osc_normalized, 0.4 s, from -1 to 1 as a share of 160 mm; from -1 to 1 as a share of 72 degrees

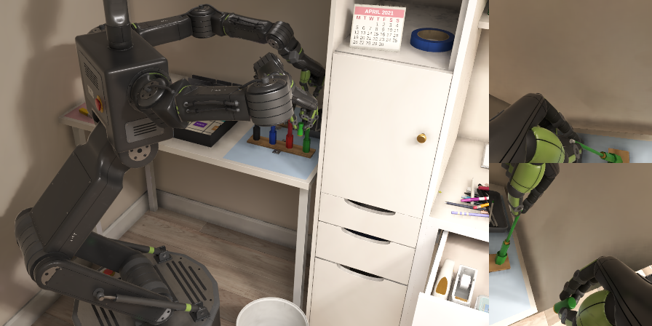R 440 -255 199, 0 0 -100, 97 -24 0, 6, tips 15 36 124, 23 57 125, 6 58 124, -10 43 56, -22 42 51. L 566 -132 209, -1 -1 -100, -94 34 0, 0, tips 15 -38 124, 16 -54 126, 7 -44 65, -10 -41 59, -22 -40 54. Base. Camera -402 -1419 1006, 41 73 -55, 87 -49 0

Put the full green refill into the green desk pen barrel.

[0.000, 0.000, 0.000, 0.000, 0.000, 0.000, 1.00, 0.000, 0.000, 0.000, 0.000, 0.000, 0.000, 0.000, 0.000, 0.000, 0.000, 0.000, 0.000, 0.000, 0.000, 0.000, -0.036, 0.002, -0.373, 0.000, 0.000, 0.000, 0.99, 0.000, 0.000, 0.000, 0.000, 0.000, 0.000, 0.000, 0.000, 0.000, 0.000, 0.000, 0.000, 0.000, 0.000, 0.000, 0.000, 0.000, 0.000]
